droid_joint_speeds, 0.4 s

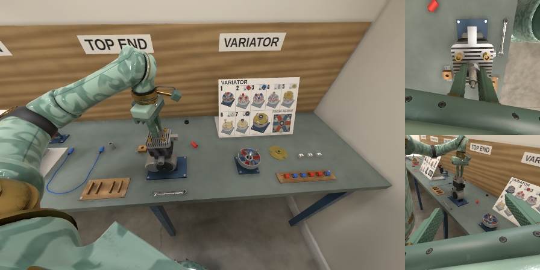R joints 10 38 29 131 -89 97 -87, 353 -235 353, 25 96 -12, 91 -19 36, 110. L joints 65 65 -44 120 143 -143 -149, 403 331 231, 0 0 -100, -97 -26 0, 20. Torso joints 323. Base. Camera 145 35 562, 65 30 -70, 43 -90 0

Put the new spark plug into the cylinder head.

[0.00, 0.00, 0.00, 0.00, 0.00, 0.00, 0.00, 0.00, 0.01, 0.00, -0.01, 0.00, 0.01, 0.00, 0.03, 0.73, 0.000, 0.000, 0.000, 0.000]
